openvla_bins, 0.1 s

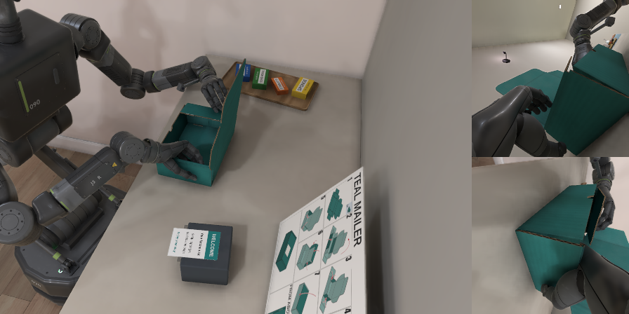R -118 47 1132, 71 65 27, 26 -59 76, 5, tips 15 32 123, 21 52 124, 4 51 125, -13 50 121, -28 51 109. L -53 -150 1276, 47 87 -16, 14 10 99, 66, tips 15 -6 125, 21 -87 125, 4 -87 125, -12 -88 122, -28 -89 109. Base. Camera 1674, 4 -70 -71

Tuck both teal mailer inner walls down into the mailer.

128 128 128 128 128 128 0 128 128 128 128 128 128 128 128 128 128 128 128 128 128 128 127 132 126 127 127 129 175 128 128 128 128 128 128 128 128 128 128 128 128 128 128 128 128 128 128
